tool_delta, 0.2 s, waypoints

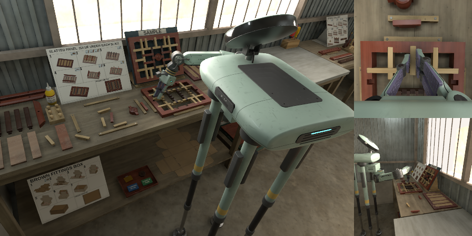R -21 809 1190, -36 91 -22, -53 0 85, 13. Base. Camera 861, 7 63 77, 99 -11 0

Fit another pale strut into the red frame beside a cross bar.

R498500505500500500487 B500500500
